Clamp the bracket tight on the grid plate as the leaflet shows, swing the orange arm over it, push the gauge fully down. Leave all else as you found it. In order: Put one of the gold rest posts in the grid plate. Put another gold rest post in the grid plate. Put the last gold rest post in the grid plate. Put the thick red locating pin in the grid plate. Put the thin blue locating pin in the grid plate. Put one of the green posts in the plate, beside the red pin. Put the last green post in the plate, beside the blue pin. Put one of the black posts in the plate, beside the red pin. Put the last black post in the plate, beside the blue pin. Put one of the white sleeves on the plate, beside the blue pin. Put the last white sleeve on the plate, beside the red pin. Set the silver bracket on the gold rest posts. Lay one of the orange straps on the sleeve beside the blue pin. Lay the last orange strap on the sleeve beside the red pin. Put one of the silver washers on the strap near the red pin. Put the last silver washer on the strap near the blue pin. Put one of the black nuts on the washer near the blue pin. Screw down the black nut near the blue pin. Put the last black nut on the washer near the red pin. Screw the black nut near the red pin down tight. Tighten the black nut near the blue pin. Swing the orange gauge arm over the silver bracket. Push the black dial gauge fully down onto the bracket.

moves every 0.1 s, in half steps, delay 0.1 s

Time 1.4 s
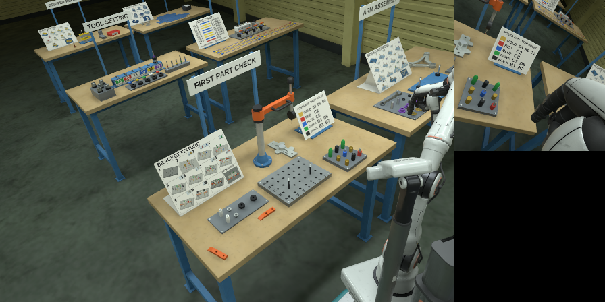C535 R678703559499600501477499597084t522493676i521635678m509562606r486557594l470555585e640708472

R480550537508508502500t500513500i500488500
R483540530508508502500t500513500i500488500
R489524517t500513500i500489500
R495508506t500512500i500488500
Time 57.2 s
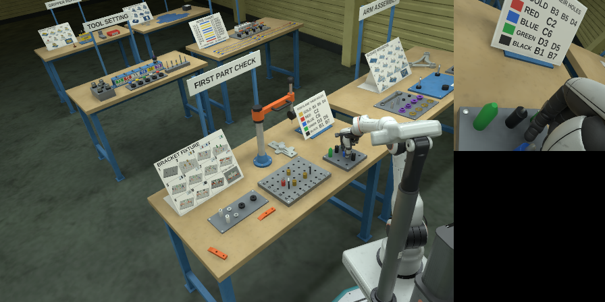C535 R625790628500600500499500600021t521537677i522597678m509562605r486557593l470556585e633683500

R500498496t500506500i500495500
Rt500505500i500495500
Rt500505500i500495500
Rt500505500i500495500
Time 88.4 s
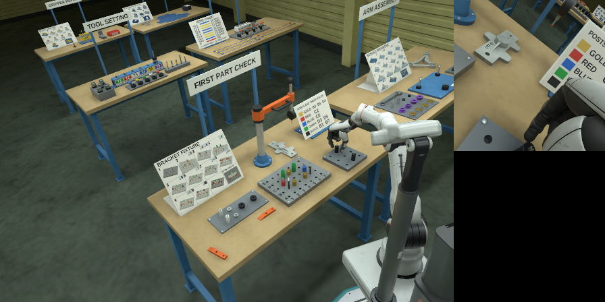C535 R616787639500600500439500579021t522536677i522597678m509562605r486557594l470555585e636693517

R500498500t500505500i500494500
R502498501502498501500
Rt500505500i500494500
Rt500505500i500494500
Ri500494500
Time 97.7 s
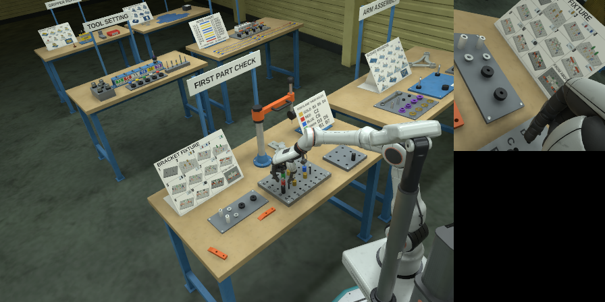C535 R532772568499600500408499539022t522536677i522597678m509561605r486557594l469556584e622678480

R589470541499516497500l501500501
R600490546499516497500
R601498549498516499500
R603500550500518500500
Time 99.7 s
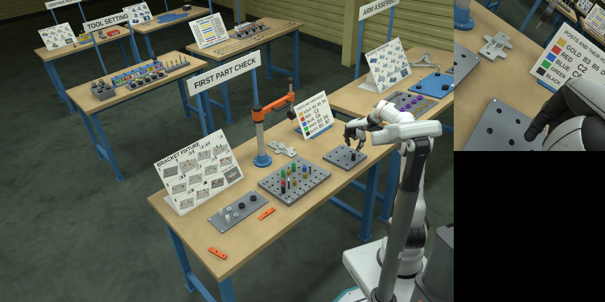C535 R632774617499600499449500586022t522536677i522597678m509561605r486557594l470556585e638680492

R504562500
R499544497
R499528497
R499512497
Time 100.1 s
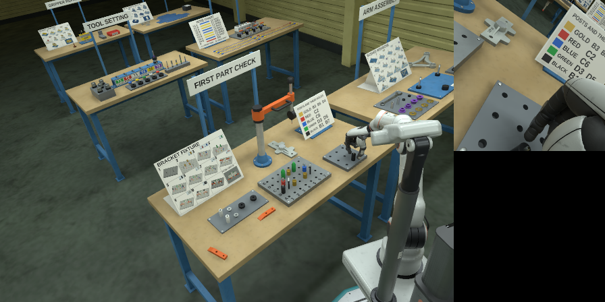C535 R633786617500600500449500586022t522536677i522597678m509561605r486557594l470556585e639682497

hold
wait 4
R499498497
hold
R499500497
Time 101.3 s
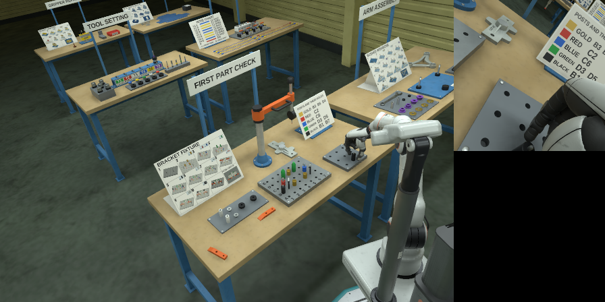C535 R633787617500600500449500586021t522536677i522597678m509561605r486557594l470556585e639682497

hold
Rt500505500i500494500
Rt499505500i500494500
Rt499505500i500494500
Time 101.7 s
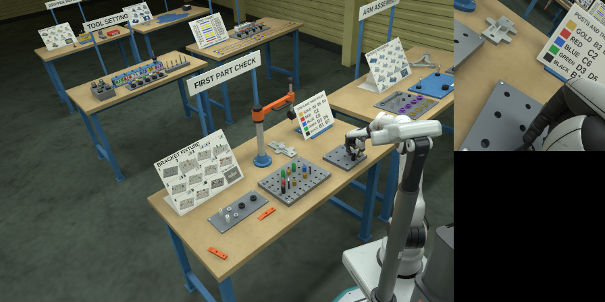C535 R633788617500600500449500586010t522544677i522590679m509561605r486557594l470556585e639682498

Rt499505500i500494500
Rt500502500i501494500
Rt501504499i501495499
Rt501511496i502489496m500500497r500500497l500500497
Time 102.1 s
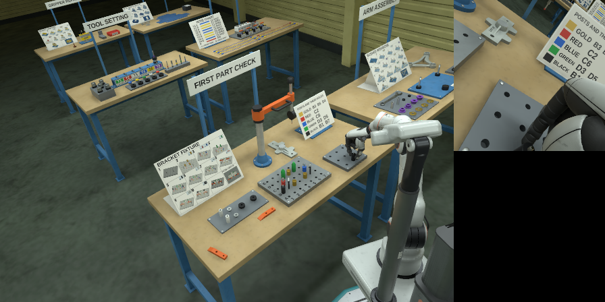C535 R633787617500600500449500586006t521546677i522586679m509562605r486557594l470556585e639682498

R501496498t502518494i503483494m500499495r500500496
R499490497t502520493i503482493r500500496l501500496
R499472497t502520494m500500495r500500496l501501496
R493456496m500500495r500500496
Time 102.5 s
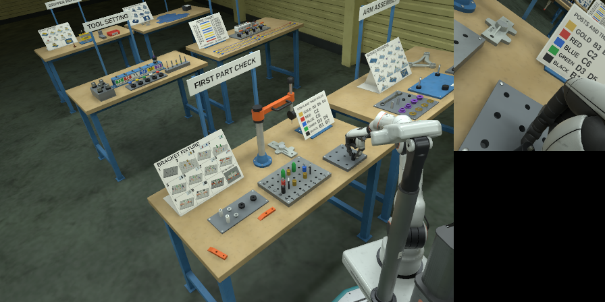C535 R633786617500600500449500586004t521548676i523585678m509561600r486557590l470556581e639682497

R463452489i502481494r500500496l501501497
R430458479m500500496r500501496l500501497
R411474472m500500496r499501496l500501497
R408484473
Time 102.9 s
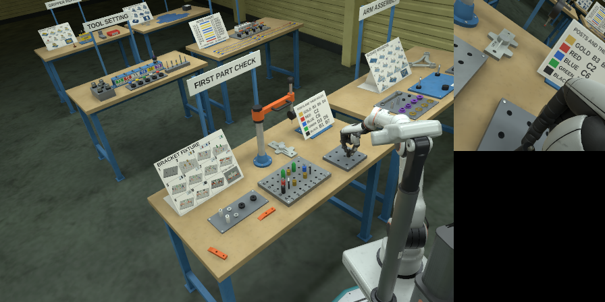C535 R622778615500600500449500586004t521548676i522585678m509561595r487557585l470558577e636680492

R408490473t503519494m500501496r499501496l500501497
R406490474499500502500
R407492472
R407492472m500502498r500502498l500501499
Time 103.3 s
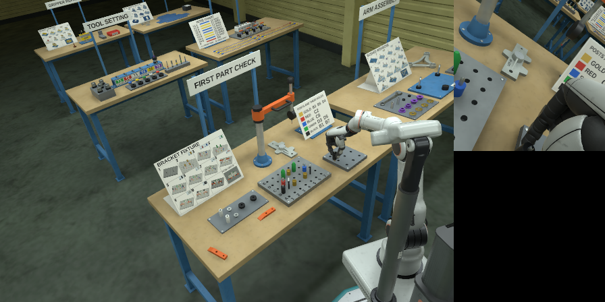C535 R602776609500600500449500586004t521548676i522585678m510563591r486558581l469559573e632678486

R408492473
R412494475
R430506479
R452518485
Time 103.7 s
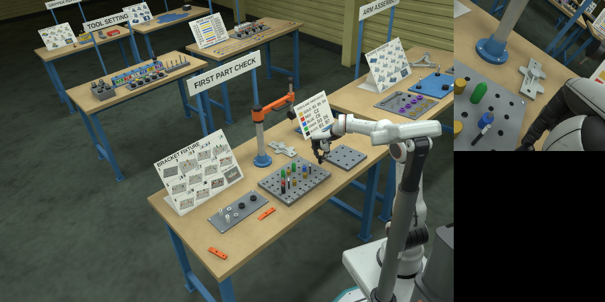C535 R583775604500600500449500586005t521548676i522585678m510564589r486560580l469560573e629678483

R478524491
R495522496
R503512499
hold
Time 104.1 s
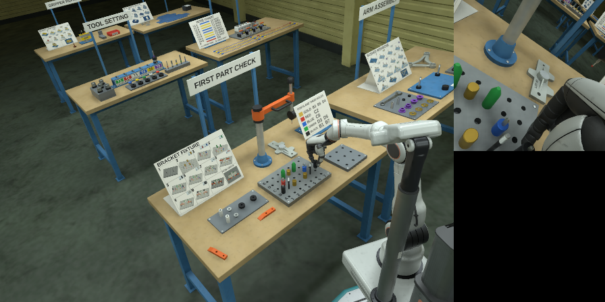C535 R578781603500600499449500586005t521548676i522585678m510564589r486560580l469560573e627678485

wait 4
R503496499
hold
hold
hold
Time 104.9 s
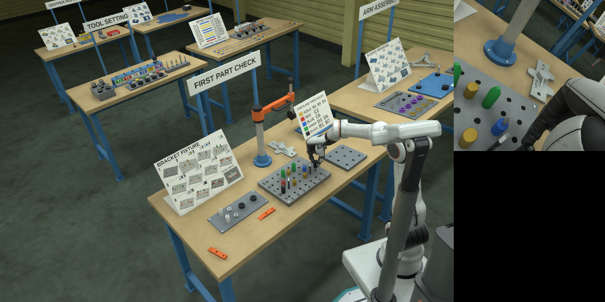C535 R578780603500600500449500586005t521548676i522585678m510564589r486560580l469560573e627678485

R501500498
R501502498
R501504498
R501504498
R501506498
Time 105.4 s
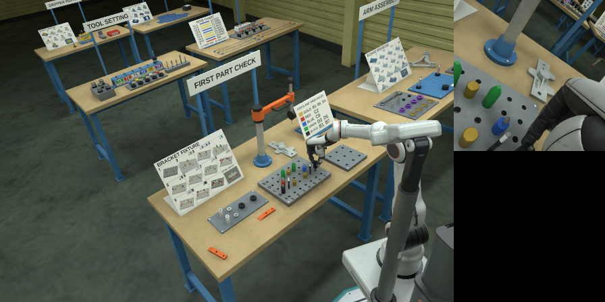C535 R578781603500600500449500586005t521548676i522585678m510564589r486560580l469560573e627678485

R501508498
R501508498
R502508496
R502508496
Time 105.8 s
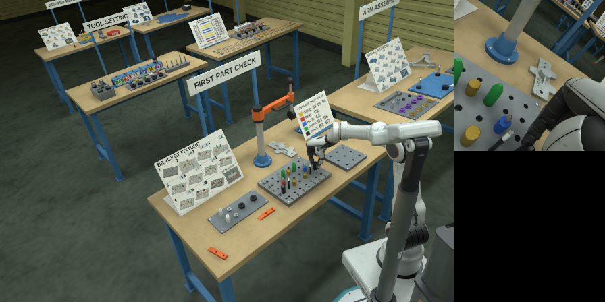C535 R578784603500600500449500586005t521548676i522585678m510564589r486560580l469560573e627679486

R503510499
R503510499
R501508498
R501506498
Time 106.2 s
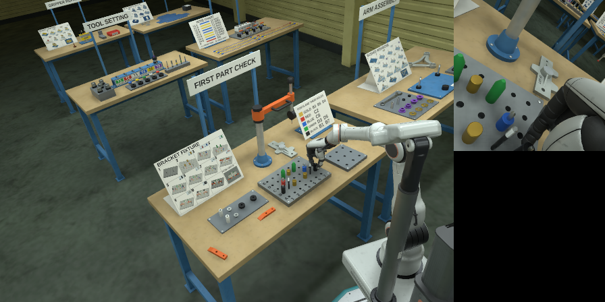C535 R578786603500600500449500586005t521548676i522585678m510564589r486560580l469560573e627679487

R501506498
Rt504519494r500501499
R501498498
hold
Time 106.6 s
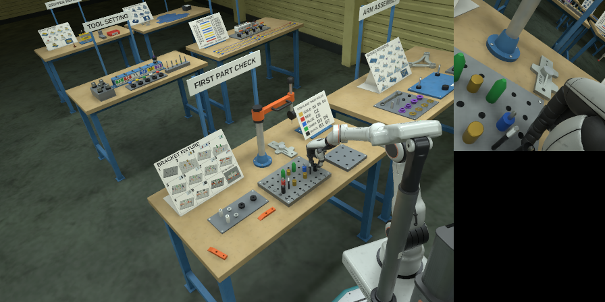C535 R578786603500600500449500586005t521548676i522584678m510564589r486560579l469560573e627679487

hold
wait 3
Rt502512497i502488496
Rt500503499i500497499
Rt500499500i500501500
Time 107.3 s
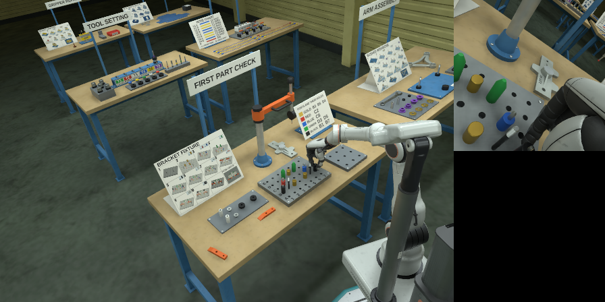C535 R578786603500600500449500586006t521547677i522585678m510564589r486561579l469560573e627679487

Rt500499500i500502500
Rt500499500i500502500
Rt500498500i499502500
Rt500493500i499507500m500500503r500499502l500499502
Rt500490500i499510500m500498509r500495505l501497507
Rt501493500i500508500m499499506r500497509l500498505
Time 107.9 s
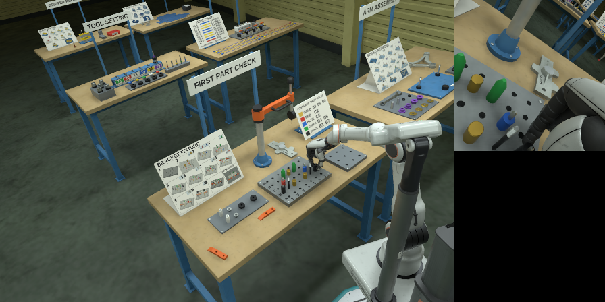C535 R578786603500600500449500586012t521543677i522589678m510564589r486560580l469560573e627679487

Rt500497500m499498509r500499505l501498507
Rm499499507r500500504l501499505
Rm500499507r500500503l501498504
Rl501499503
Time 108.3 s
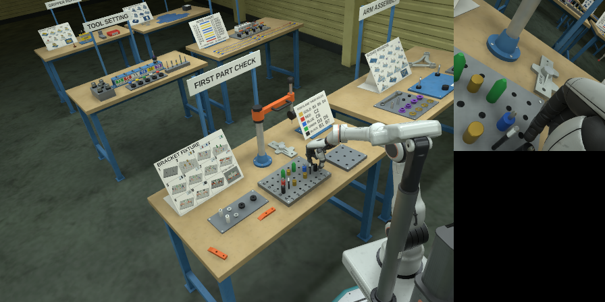C535 R578786603500600500449500586022t521536677i522597679m509561601r486557588l469556582e627679487

Rm500500503r500500503
R503490499r500500503
R503468499r500500503l500500501
R497444496m500501501
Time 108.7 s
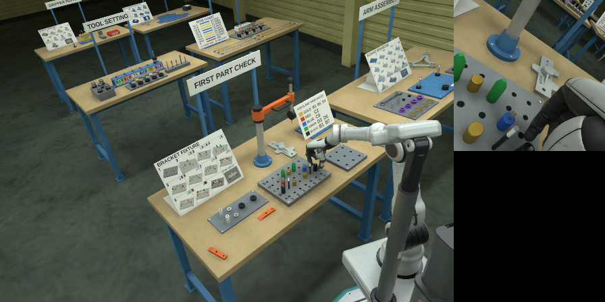C535 R578785603500600500449500586022t521536677i522597679m509561605r486557592l470555584e627679486

R487422489500498500500
R472418480500494500500r500500501
R447440463500488500500
R423472449500482500500
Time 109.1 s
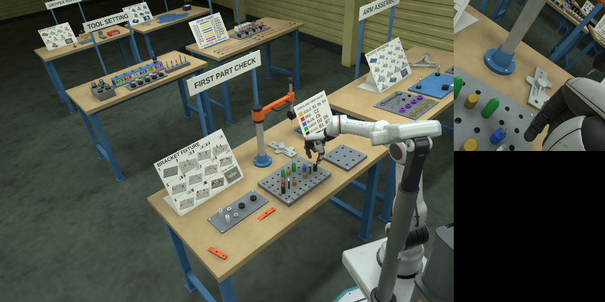C535 R575771601499600500448499585022t521536677i522597679m509562605r486557593l469555585e628677481

R411492441498480499500
R413498442498480499500
R412498444499480502500
R410498443499480502500
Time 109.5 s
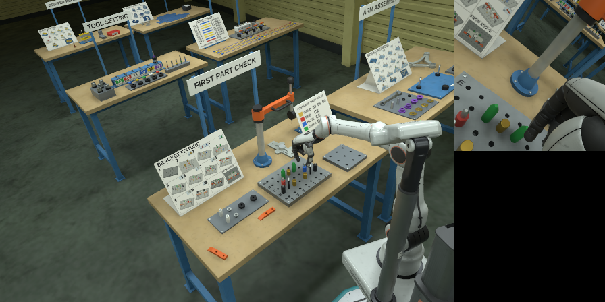C535 R557768590501600500436500577022t521536677i522597679m509562605r486557594l469555585e627677477

R409500440499480502500
R411502441499480502500
R410500443498478504500
R412498444498478504500
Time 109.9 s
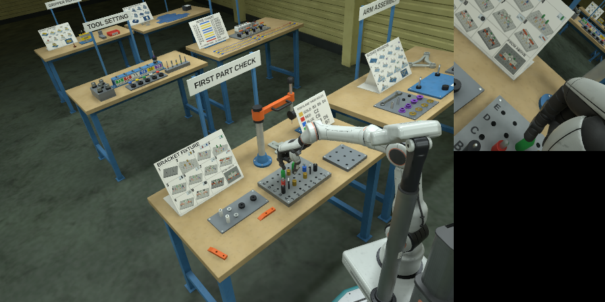C535 R535768576501600501424500566022t521536677i522597679m509562605r486557594l469555585e623677478

R411498441499480502500
R411500441499480502500
R412498444498480504500
R412500444498480504500
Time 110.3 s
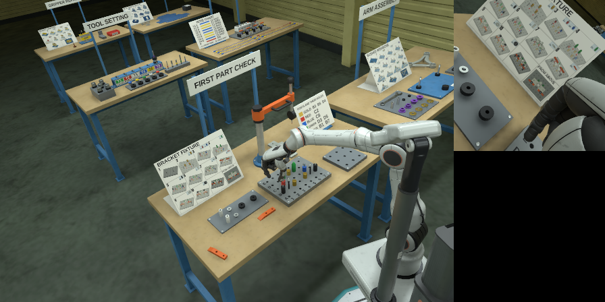C535 R518768565501600501416501555022t521536677i522597679m509562605r486557594l469555585e619678479

R413498442498480504500
R411498441499480502500
R413498442499480502500
R413500442498480504500
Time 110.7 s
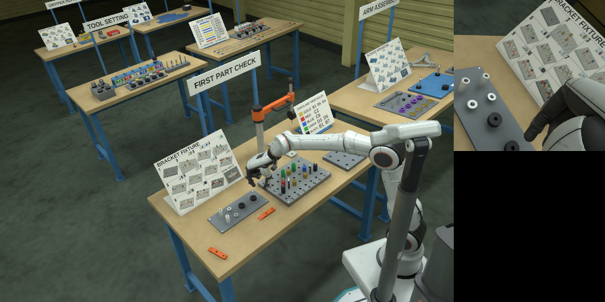C535 R499767553501600500409501542022t521536677i522597679m509562605r486557594l469555585e611681482

R412498444498480504500
R412498444498480504500
R412500444501480503500
R414504445501480503500
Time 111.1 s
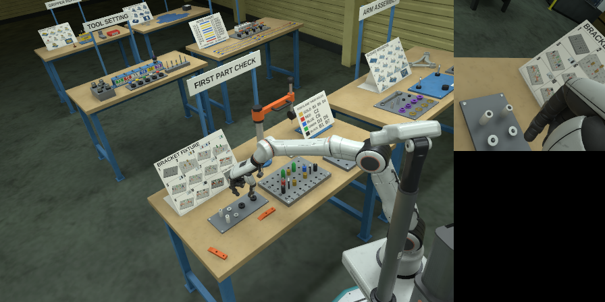C535 R479768541501600500404501527022t521536677i522597679m509562605r486557594l469555585e600685485

R419520447498482504500
R434536457498486504500
R461552474498492504500
R486554491
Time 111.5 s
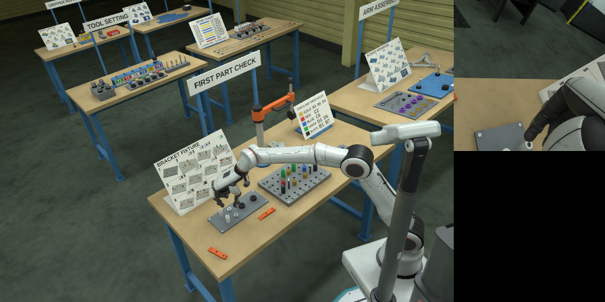C535 R462772530502600500401502514022t521536677i522597679m509562605r486557594l469555585e588692487

R500544500
R503528499
R503512499
hold
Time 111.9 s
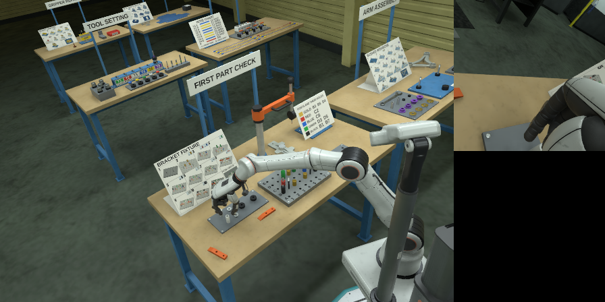C535 R460782529500600500401500513022t521536677i522597679m509562606r486557594l469555585e585694487

hold
R502508505502498501500
R501518512
R499528511
